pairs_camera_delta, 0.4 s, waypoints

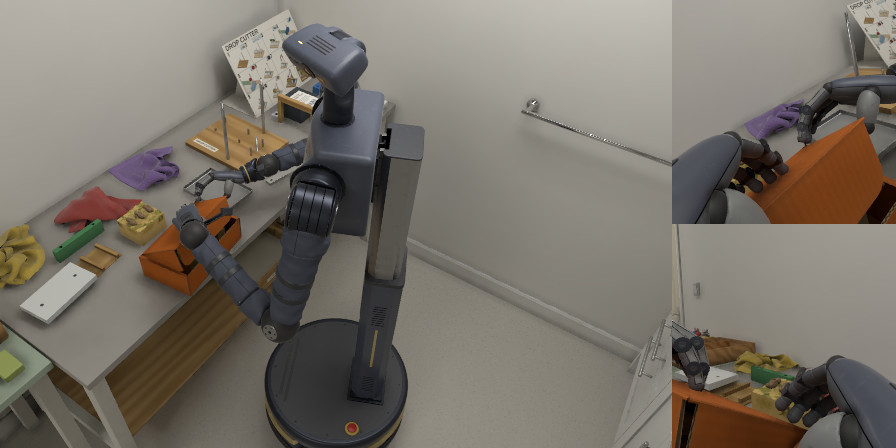R -397 -68 1750, -50 86 -4, -83 -50 -25, 40, tips 15 19 124, 21 76 125, 4 72 125, -13 77 122, -27 78 110. L -390 3 1643, 7 32 95, 57 77 -30, 72, tips 16 -3 124, 21 -90 125, 4 -90 125, -12 -88 122, -27 -88 109. Base. Camera 1312, 4 -71 -70

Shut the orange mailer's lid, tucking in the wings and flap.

R: position x=+4 y=-12 z=+4 rotation rx=+0.5 ry=+0.1 rz=+0.0 grip=+10 thumb thumb_x=-10 thumb_y=-9 thumb_z=+0 index index_x=+0 index_y=-1 index_z=+0 middle middle_x=+0 middle_y=+3 middle_z=+1 little little_x=+0 little_y=+0 little_z=+0 | L: position x=+26 y=+25 z=+9 rotation rx=-7.1 ry=-2.4 rz=+8.2 grip=-13 thumb thumb_x=+0 thumb_y=-9 thumb_z=+0 index index_x=+0 index_y=+5 index_z=+0 middle middle_x=+0 middle_y=+3 middle_z=-1 ring ring_x=+0 ring_y=+3 ring_z=+0 little little_x=-1 little_y=+1 little_z=+0 | base forward=+0 left=+0 turn_left=+0.0
